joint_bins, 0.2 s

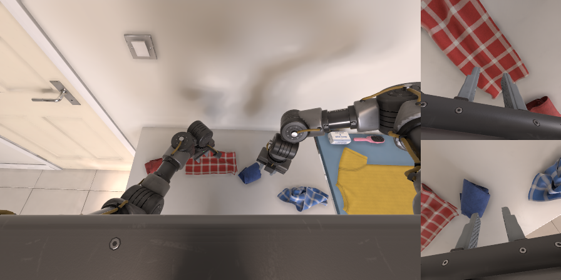R joints 70 32 -117 104 -57 -25 10, 394 -236 891, 0 0 -100, -51 -86 0, 38. L joints 18 -8 -24 71 -21 -90 -93, 475 38 842, 0 0 -100, -64 77 0, 37. Torso joints 941. Base. Head 0 60. Camera 117 -1 1620, 50 0 -87, 0 -100 0

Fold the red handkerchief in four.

128 132 128 131 128 127 131 88 129 128 128 126 121 128 129 85 128 128 128 128 128 128
